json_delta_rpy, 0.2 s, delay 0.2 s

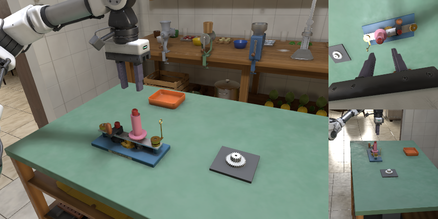R 587 -192 212, 0 0 -100, 16 99 0, 40. Base. Camera 51 -495 458, 82 33 -47, 34 -94 -6

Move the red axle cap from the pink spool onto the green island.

{"arm": {"position": {"x": -5.5, "y": -2.9, "z": -30.8}, "grip": 0.26}}
